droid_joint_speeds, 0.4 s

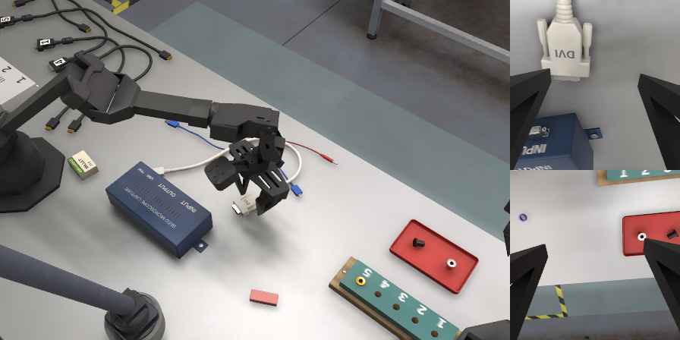R joints 0 -4 90 0 95 2, 396 -470 249, -2 0 -100, 4 100 0, 66. L joints 58 49 46 8 93 -138, 317 0 51, -20 5 -98, -27 -96 1, 60. Camera -127 -382 900, 47 40 -79, 64 -77 0

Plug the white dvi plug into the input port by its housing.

[0.00, 0.00, 0.00, 0.00, 0.00, 0.00, 0.00, -0.02, -0.05, 0.19, 0.00, -0.09, -0.07, 0.18]
